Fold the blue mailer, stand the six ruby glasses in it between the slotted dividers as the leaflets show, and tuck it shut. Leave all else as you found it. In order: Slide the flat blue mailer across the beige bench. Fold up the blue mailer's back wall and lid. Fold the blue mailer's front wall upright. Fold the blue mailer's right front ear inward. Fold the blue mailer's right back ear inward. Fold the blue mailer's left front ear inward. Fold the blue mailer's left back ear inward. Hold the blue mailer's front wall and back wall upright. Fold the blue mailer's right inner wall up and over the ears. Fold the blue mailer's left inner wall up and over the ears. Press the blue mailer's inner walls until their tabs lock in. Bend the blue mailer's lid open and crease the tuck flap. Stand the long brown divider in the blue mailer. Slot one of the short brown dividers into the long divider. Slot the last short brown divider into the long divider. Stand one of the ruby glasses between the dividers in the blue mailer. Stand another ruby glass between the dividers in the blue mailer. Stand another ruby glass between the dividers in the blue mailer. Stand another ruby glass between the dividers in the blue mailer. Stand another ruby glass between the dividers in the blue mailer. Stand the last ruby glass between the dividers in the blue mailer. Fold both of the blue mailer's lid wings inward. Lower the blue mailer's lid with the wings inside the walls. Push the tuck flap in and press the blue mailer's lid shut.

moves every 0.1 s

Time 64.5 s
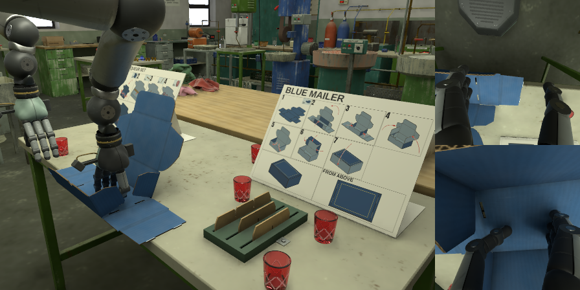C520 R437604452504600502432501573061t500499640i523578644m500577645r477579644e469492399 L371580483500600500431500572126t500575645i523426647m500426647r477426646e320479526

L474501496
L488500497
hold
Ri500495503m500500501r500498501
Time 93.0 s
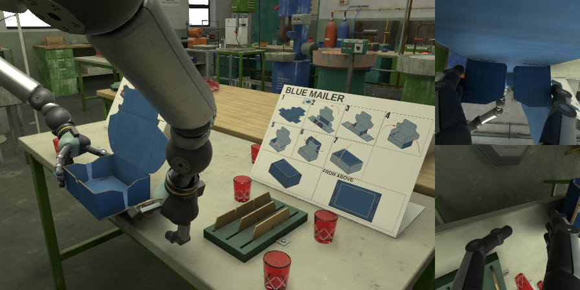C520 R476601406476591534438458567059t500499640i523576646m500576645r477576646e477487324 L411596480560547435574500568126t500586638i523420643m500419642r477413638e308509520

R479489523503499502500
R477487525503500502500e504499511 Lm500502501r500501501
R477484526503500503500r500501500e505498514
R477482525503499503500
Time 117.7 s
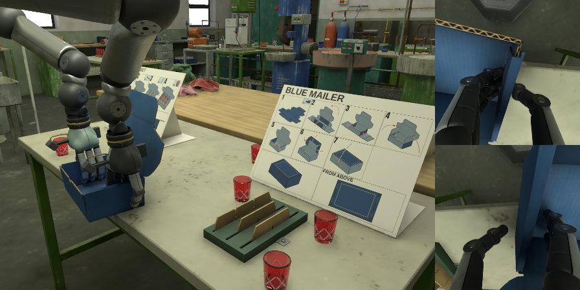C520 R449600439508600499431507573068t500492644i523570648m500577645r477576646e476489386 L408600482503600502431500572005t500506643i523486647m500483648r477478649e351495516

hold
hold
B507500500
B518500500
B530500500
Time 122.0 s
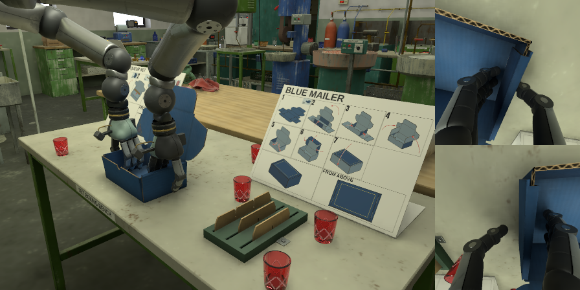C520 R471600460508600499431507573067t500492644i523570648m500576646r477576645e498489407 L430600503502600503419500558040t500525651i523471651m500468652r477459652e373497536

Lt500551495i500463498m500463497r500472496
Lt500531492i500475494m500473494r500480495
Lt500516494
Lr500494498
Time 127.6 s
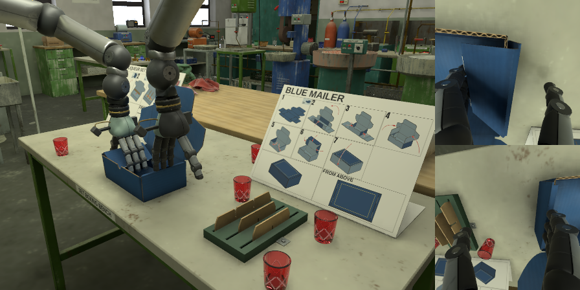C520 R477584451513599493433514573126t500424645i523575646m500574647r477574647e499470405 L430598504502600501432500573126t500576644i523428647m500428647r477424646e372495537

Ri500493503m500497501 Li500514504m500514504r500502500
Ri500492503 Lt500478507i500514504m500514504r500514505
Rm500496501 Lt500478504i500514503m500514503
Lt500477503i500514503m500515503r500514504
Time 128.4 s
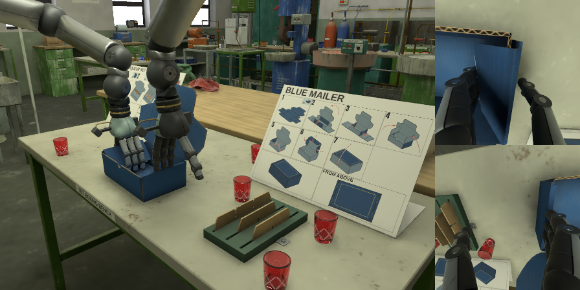C520 R478584451513599493433514573126t500424645i523573646m500573646r477573647e499470405 L430598504501600501432500574059t500527653i523450652m500450652r477446652e373495537

Rm500497502 Lt500487497i500515501m500515501r500515502
hold
Rr500500499 Lt500490496i500497498m500497498r500495498
Rm500498501 Lt500490495i500503499m500515500r500499498
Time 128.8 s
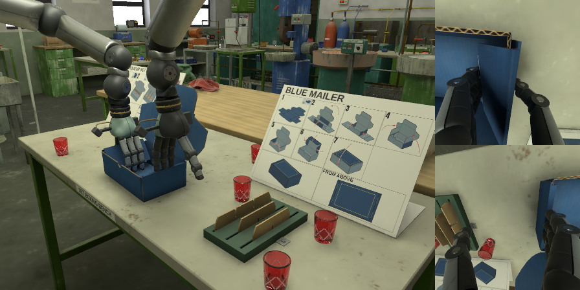C520 R478584451513599493433514573126t500424645i523573646m500573647r477573647e499470405 L430598504501600501432500574045t500515650i523452651m500452652r477448652e373495537

Ri500494503r500501499 Lt500491494
Lt500491494i499506500m500517501
Rr500502500 Lt500490493i499505500r500501500
Rm500499501 Lt500487491i499504499
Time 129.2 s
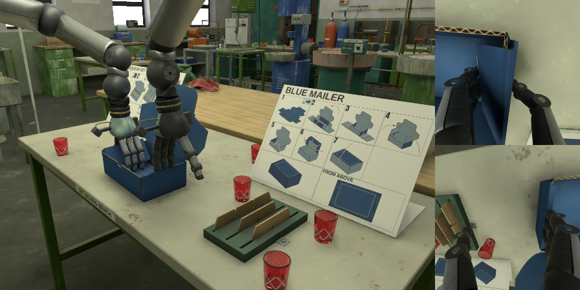C520 R478584451513599493433514573126t500424645i523573647m500573647r477573647e499470405 L430598504502600501432501573040t500510646i523452651m500452652r477448651e372495537

Ri500495503 Lt500484489i499503499r500500499
Lt500481488i499503499
Rm500499500
hold
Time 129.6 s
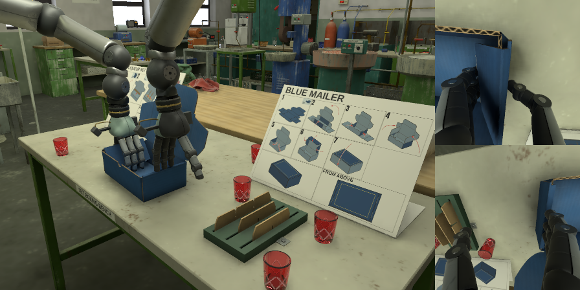C520 R478583451513599493433514573126t500424645i523572648m500572647r477574647e499470405 L430598504502600500432501573039t500507643i523450650m500450652r477446650e371495537

Rm500500499
Ri500497501m500501499
Rr500501499
Rm500502500 Li500505499m500497498r500502499
Li500513500m500505499r500509500
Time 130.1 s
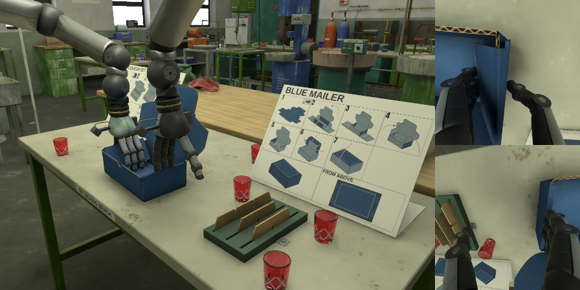C520 R478584451513599493433514573126t500424645i523573647m500573647r477574646e499470405 L430598504502600500432501573039t500505642i523449649m500448651r477445649e371495538

Ri500497502 Lm500506500
R499512497i500498501m500502500r500501500 Lt500489494m500508501
hold
Lm500507500
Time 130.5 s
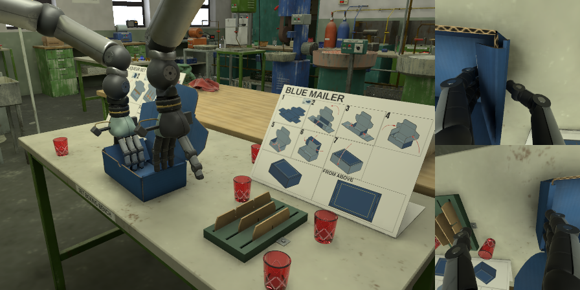C520 R478584451513599493433514573126t500424645i523573647m500574647r477575646e499470405 L430598504502600500432501573039t500505642i523450649m500448650r477447649e371495538

Ri500499501m500502499 Lt500488493r500507501
hold
hold
Rr500499500
hold
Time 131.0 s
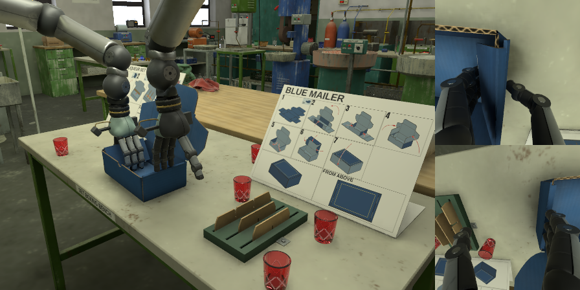C520 R478584451513599493433514573126t500424645i523573647m500574647r477575646e499470405 L430598504501600500432501573038t500505642i523451649m500449650r477448650e371495537

Rr500499501
Ri500499501
Li500506499m500503499r500504499
Li500513500m500511500r500510500
Rm500502499
Ri500500501r500499500 Lm500510501
Rr500498500 Lm500508501
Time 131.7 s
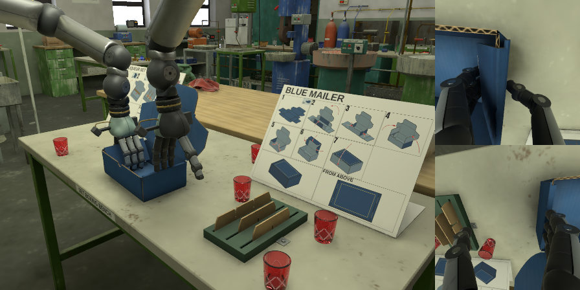C520 R478584451513599493433514573126t500424645i523574647m500574646r477575647e499470404 L430598504501600500432501573036t500505642i523452649m500451650r477449650e372495537

Li500511500m500507500r500508500
Lm500506500
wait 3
Li500507499m500506499r500506499
Rm500502500 Li500514500m500514500r500512500
Rr500499501
hold
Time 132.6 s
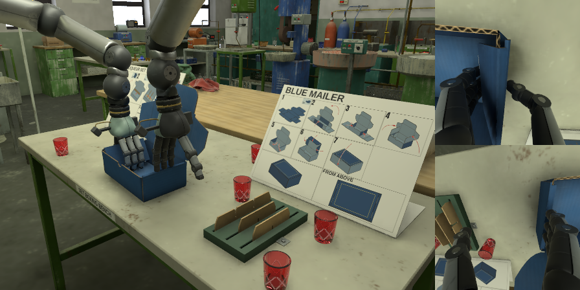C520 R478584451513599493433514573126t500424645i523574647m500574647r477574646e499470404 L430598504501600500432501573035t500505642i523453649m500453649r477451649e372495537

Li500512500m500511500r500510500
Rr500498501 Lt500486492r500509500
Ri500500501
Ri500500501
Ri500501500
Ri500500499m500501499
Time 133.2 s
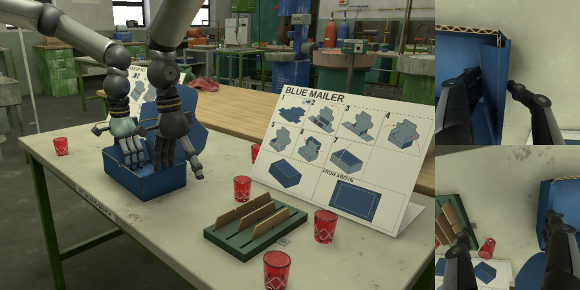C520 R478583451513599493433514573126t500424645i523574647m500574647r477574647e500470404 L430598504501600500432501573034t500506642i523454649m500454649r477452650e372495537

hold
hold
hold
Ri500500501
Li500514500m500514500r500513500
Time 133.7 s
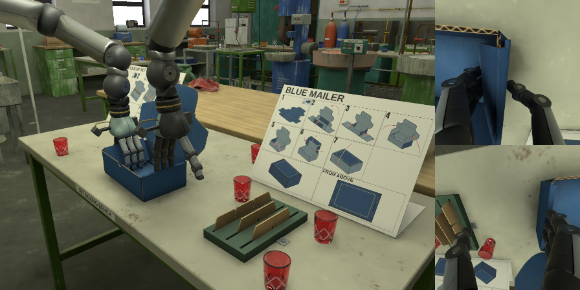C520 R478584451513599493433514573126t500424645i523574646m500574646r477574647e499470405 L430598504501600500432501573034t500506642i523454649m500454649r477452650e372495537

Lr500514500
hold
Rr500498500 Lt500489494i500506500m500505500
Lt500493496i500501500
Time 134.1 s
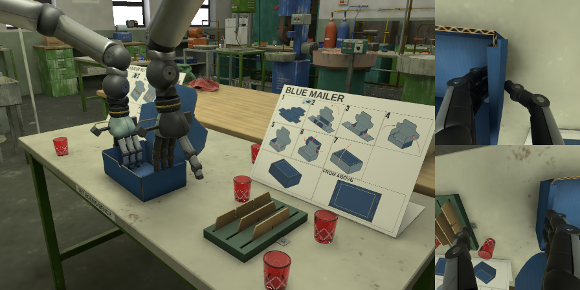C520 R478584451513599493433514573126t500424645i523574646m500574646r477574647e499470405 L429598505501600501432500573019t500502641i523464649m500464650r477464650e371495537

Rr500498500 Lt500494497i500501500m500501500
Lt500495497i500502500m500502500r500504500
Rm500501500r500498501
Li500503500m500503500r500505500
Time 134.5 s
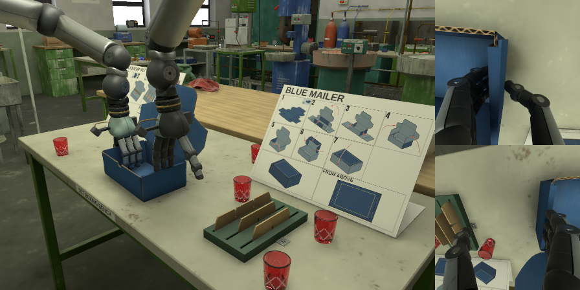C520 R478584451513599493433514573126t500424645i523574646m500574646r477574646e499470405 L429598505501600501432500573019t500502641i523465649m500465650r477466650e371495537

Ri500500501m500500501 Li500505500m500504500r500505500
Li500507499r500506499
Li500507499r500506499
Lm500503499
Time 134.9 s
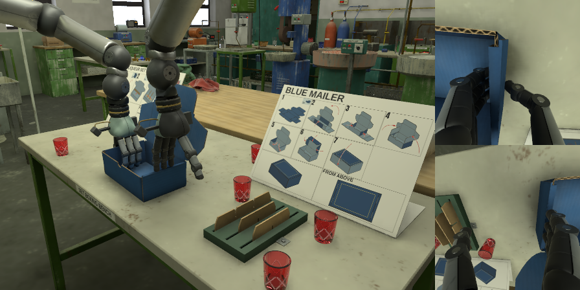C520 R478584451513599493433514573126t500424645i523574647m500575647r477574646e499470405 L429598505501600501432500573017t500503641i523471649m500468650r477471649e371495537

Rr500498501 Li500507499m500506499r500508499
Rm500499500 Lt500494497i500508498m500506498r500507498
Li500513497m500512498r500513497
Li500513497m500513497r500513497
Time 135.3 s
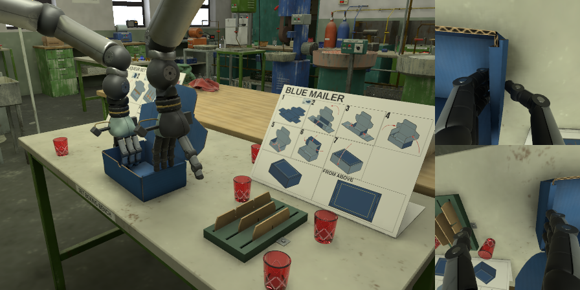C520 R478584451513599493433514573126t500424645i523574647m500574647r477574647e499470404 L429598505501600501432500573008t500503641i523478647m500477648r477478648e371495537

Li500513496m500513496r500513496
Rm500499500r500499501 Li500513496m500513496r500513496
Li500513496m500513496r500513496
Li500513495m500513495r500513495
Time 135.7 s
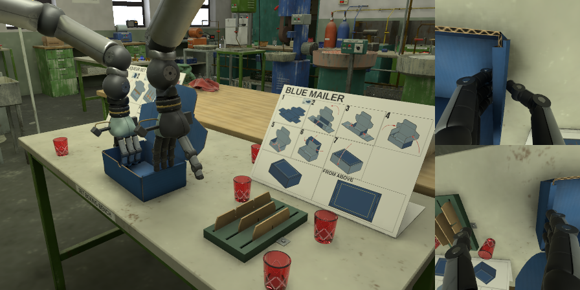C520 R478584451513599493433514573126t500424645i523574647m500574646r477574647e499470404 L430598504501600501432500574004t500505642i523483646m500483646r477483647e372495537

Lm500513495r500513495
Li500511496
hold
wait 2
R499511497r500498500 L500503500
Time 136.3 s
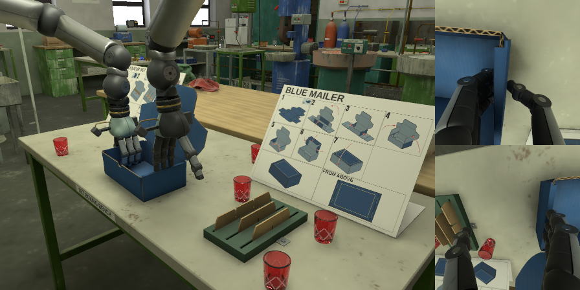C520 R478584451513599493433514573126t500424645i523575647m500574646r477574647e499470404 L430598504501600501432500573004t500506642i523484646m500484646r477484647e372495537

R499509498i500499500 L500508500
R498508498m500498501 L500510500
R499507498i500498501 L500509500
L500507500
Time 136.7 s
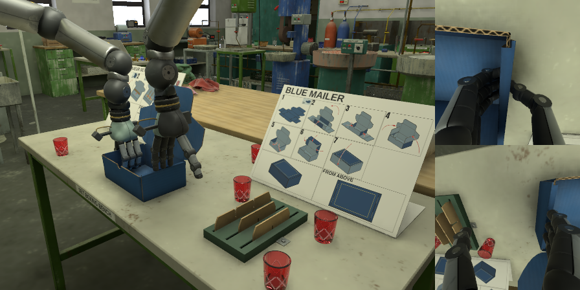C520 R477583451514599492433516573126t500424645i523575646m500575646r477574646e499470406 L430602504501600501432501574004t500507642i523485646m500485646r477485646e372497537

Ri500497502m500497502 L499507500
R500508497m500496502 L499507500
R500508497i500496502
hold
Ri500495502m500495502r500498501
Lt500492497i500507498m500508497r500508497
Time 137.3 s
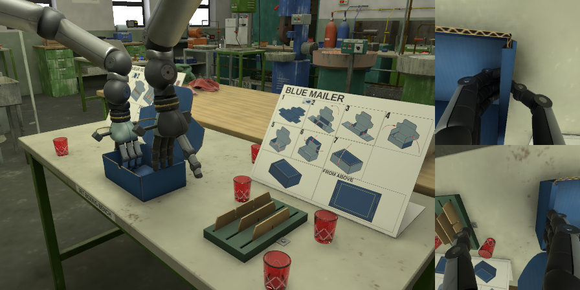C520 R477583451514599492434516573126t500424645i523575646m500575646r477574646e499470406 L430602504502600501432501574004t500507642i523486645m500486645r477486646e372497536

Ri500495502m500495502 L499505500t500497499i500502499m500503499r500503499
Ri500495502m500495502 L499503500t500501500i500499500m500499500r500499500
L499498500
Rm500494502 L499493499t500501500i500499500m500499500r500499500e502493501
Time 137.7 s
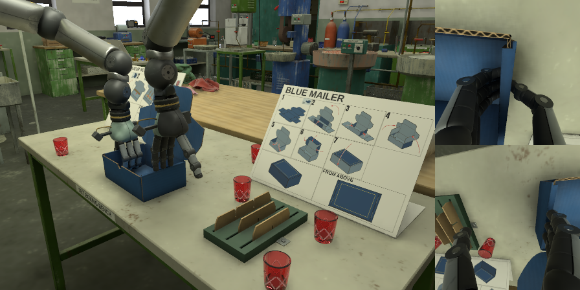C520 R477583451514599492433516573126t500424645i523575646m500575646r477574647e499470406 L430601504502600501432501574007t500509643i523484646m500484645r477484646e372497537

Ri500495503 L499488499i500499500m500499500r500499500
Ri500495503 L500486499t500501500i500498500m500498500r500498500
L500487499500499500500
L500490499t500501499
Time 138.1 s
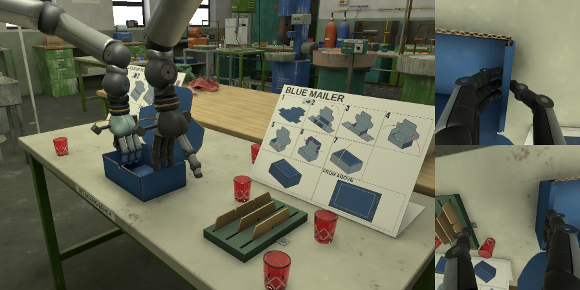C520 R477583451514599492433516573126t500424645i523575647m500574647r477573647e499470406 L430596504502600501432500573010t500510643i523482646m500482646r477482646e372494537

Ri500494502r500500501 L500495499i500501500m500501500r500501500
Li500502500m500502500r500502500
Li500503500m500503500
Lm500503500r500502500
Rr500500499
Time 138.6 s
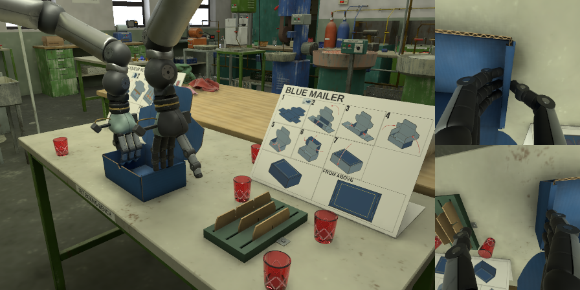C520 R477583451514599492434516573126t500424645i523574646m500574647r477573648e499470406 L430595504502600501432500573009t500511642i523484646m500484646r477484646e372493538

hold
Lt500502503i500502501m500498501r500502501
Lt500501503i500503501r500504501
Lt500500502i500504501r500505500
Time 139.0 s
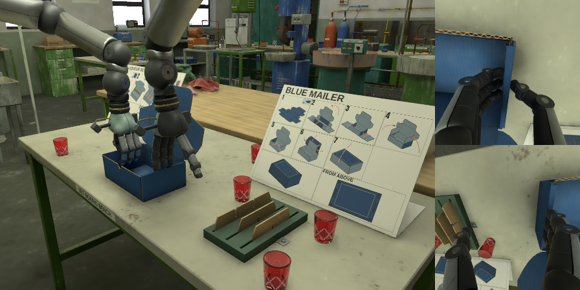C520 R477583451514599492434516573126t500424645i523574646m500574647r477574647e499470406 L430595504502600501432501573011t500512645i523486647m500483647r477485647e372493538

Lt500497501i500499500r500500499
Lt500495500r500499499
L499500500t500495500
Lt500497499i500504499m500502500r500504499
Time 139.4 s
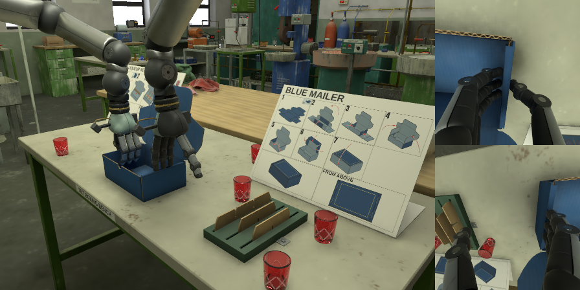C520 R477583451514599492434516573126t500424645i523574646m500574647r477574647e499470406 L430595504501600501432500573008t500509645i523484647m500483647r477484647e372493538

Lt500492495i500509497m500505498r500509497
Rr500501500 Lt500486492i500513496m500509497r500513496
Lt500484491i500512496m500509497r500512496
Lt500484491
Lr500511496
Ri500494503
hold
L500500500
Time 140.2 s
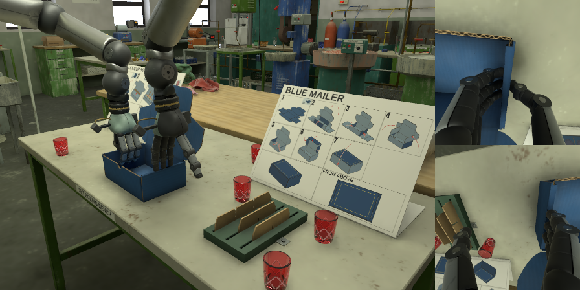C520 R477583451514599492434516573126t500424645i523575646m500574646r477574647e499470406 L430595504502600501432501573004t500508644i523487646m500486646r477486646e372493538

L500502500
L500504500
L500506500
L500508500
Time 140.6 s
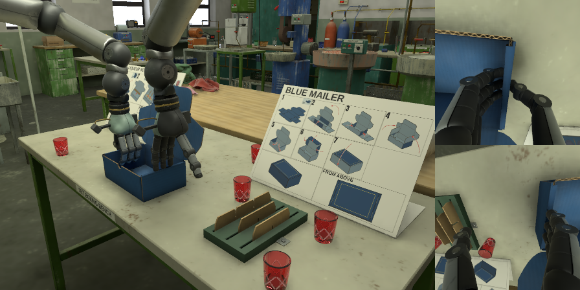C520 R477583451514599492434516573126t500424645i523574647m500574646r477574647e499470406 L430596504502600501432501573004t500508644i523487646m500487646r477487646e372493537

L499509500
Ri500493502 L499510500
hold
Rm500496502
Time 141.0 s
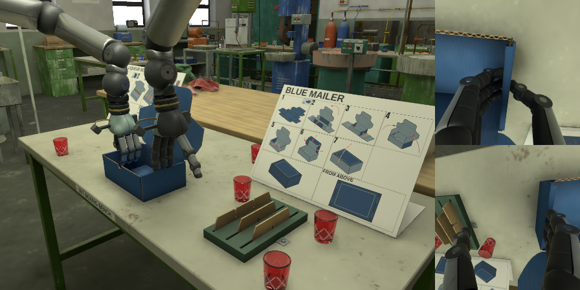C520 R477583451514599492434516573126t500424645i523574646m500574647r477574647e499470407 L430596504502600501432501573004t500508643i523487646m500487645r477487646e372494537

hold
Ri500493503
hold
Lt500485493i500509497m500506498r500509497
Rm500495502 L499508500t500493497i500504499m500503499r500504499
L499505500t500501500i500500501m500500501r500500501
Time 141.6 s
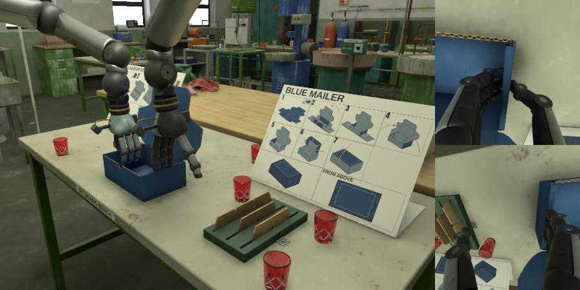C520 R477583451514599492434516573126t500424645i523574646m500574647r477574647e499470407 L430596504502600501432501573004t500508643i523487646m500487645r477487646e372494537

L499503500i500499500m500499500r500499500
Rr500499500 L499501500t500501500
Li500499499m500499499r500499499
L500499499t500502500i500499500m500498500r500499500
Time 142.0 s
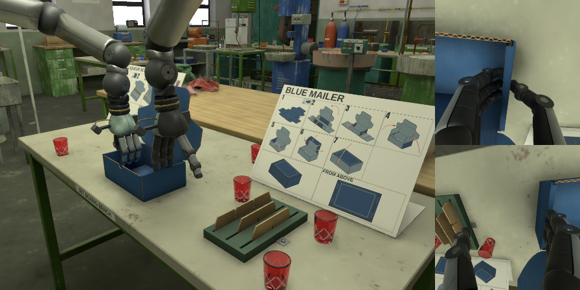C520 R477583451514599492433516573126t500424645i523574646m500574647r477574647e499470406 L430597504502600501432501573008t500510643i523485646m500485646r477484646e372494537

Ri500493504 L500492499t500507500i500495500m500494500r500495500
L500483499t500515501i500491500m500490501r500491500
L500474500t500516501i500489500m500488501r500489500
L500467500t500516501i500488500m500487501r500488500e500475504
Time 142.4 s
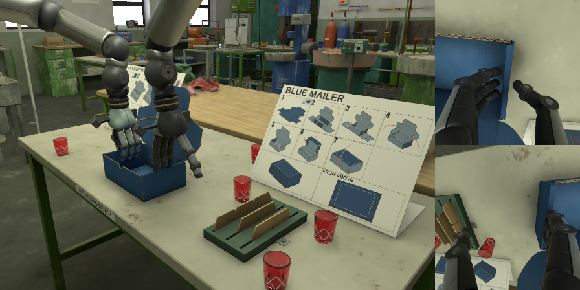C520 R477583451514599492433516573126t500424645i523574647m500574647r477574646e499470406 L430590504502600501432501573027t500521644i523478646m500476646r477477646e371490538

L495468505502500502500t500514500i500488500m500487500r500488500e503464503
Ri500492502e494505516 L488474512505500504500t500513500i500488500m500487500r500488500e506461500
Rm500496501 L482482517508500505500t500513500i500488500m500487500r500488500e506462498
L478488521509500506500t500513500i500488500m500488500r500488500e505469497
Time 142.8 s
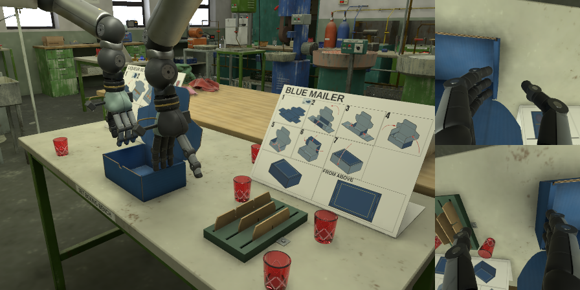C520 R477583452514599492433516573126t500424645i523574647m500573647r477574646e499469406 L425579509498600508432492573057t500536645i523464647m500461647r477463647e373474539

Rr500501500 L479491520508500506500t500513500i500488500m500488500r500488500e502481498
L483493517507499506500t500513500i500488500m500488500r500488500e504486497
Rm500497501 L489496511505499504500t500513500i500488500m500488500r500488500e506490496
Ri500493503 Lt500513500i500488500m500488500r500488500
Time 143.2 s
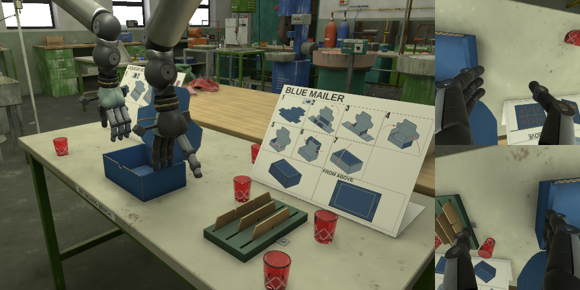C520 R477583452514599491434516573126t500424645i523574646m500573647r477574647e499469407 L417576517490598518432480570085t500550645i523450647m500447647r477449647e374467538

Lt500514500i500488500m500488500r500488500
Lt500512501i500488500m500488500r500488500
Lt500513500i500489500m500489500r500488500
Lt500511500i500492500m500490499r500490500
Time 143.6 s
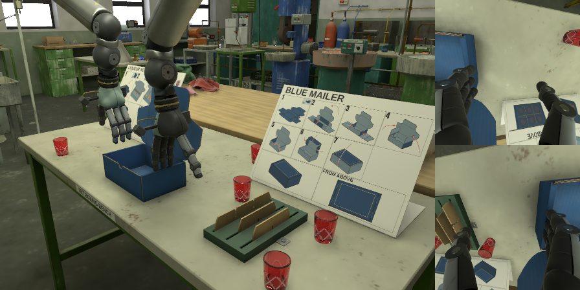C520 R477583451514599492434516573126t500424645i523574646m500574646r477574647e499469407 L417576517490598519432479570115t500565645i523435647m500432647r477434647e374467538

Rm500497502 Lt500509501i500491500r500493500
L500499499m500497500r500496500
Lt500505500
Lt500502499
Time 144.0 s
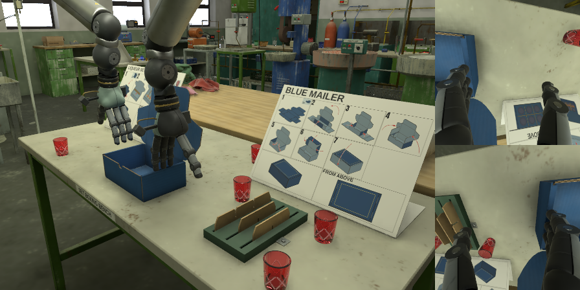C520 R477583451514599492434516573126t500424645i523574646m500574647r477574647e499469406 L417575517490598519432479570126t500574646i523426647m500425646r477426647e374467538

Rr500499500
hold
Rm500496501 L500501499
L499505499
Ri500492503 L499510499
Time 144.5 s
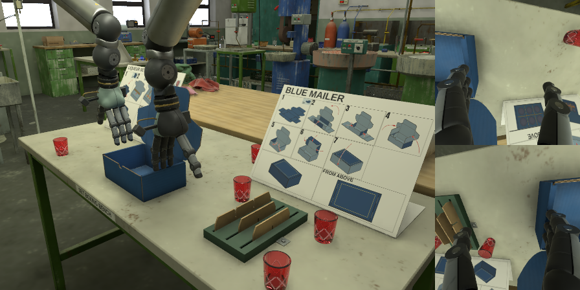C520 R477583451514599492434516573126t500424645i523574646m500574647r477574646e499469407 L417576516490598518432479570126t500575645i523426647m500426647r477426647e374467538

L499513499
L500513499
L500513499
L499513500i500501500m500501500
